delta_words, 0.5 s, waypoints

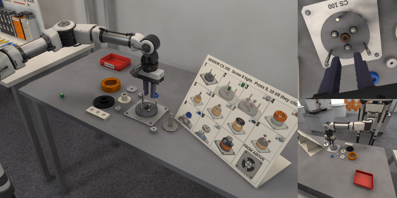R 5 604 921, 0 100 0, -84 0 55, 22. Base. Camera 693, 0 57 82, 100 0 0

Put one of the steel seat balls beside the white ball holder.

R down 53 tipaway 0 B500500500
